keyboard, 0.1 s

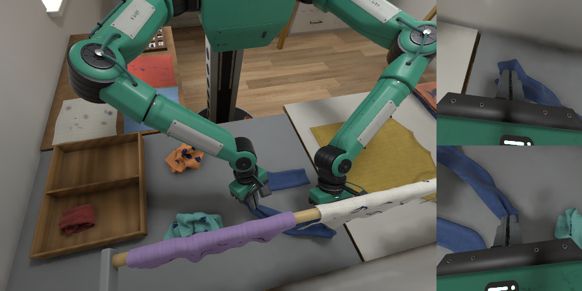R 133 648 183, 28 88 -38, -79 -1 -62, 4. L 359 647 127, 15 77 -62, -97 -1 -24, 3. Base. Camera 719, 2 85 52, 100 -3 0

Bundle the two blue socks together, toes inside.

R> a4 r2 w12 x3 L> a3 r3 w11 x3
